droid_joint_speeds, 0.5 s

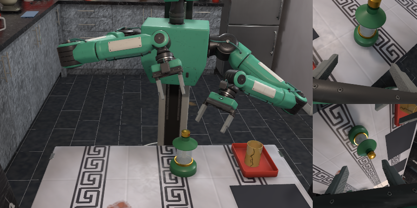R joints 95 24 -77 115 -110 85 94, 551 32 262, 49 29 -82, -3 95 32, 70. L joints 40 52 -37 133 -123 77 25, 531 185 135, 54 -40 -74, -60 -80 0, 110. Torso joints 514. Base. Camera 1687 105 779, -89 -10 -44, -13 99 2

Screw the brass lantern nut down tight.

done
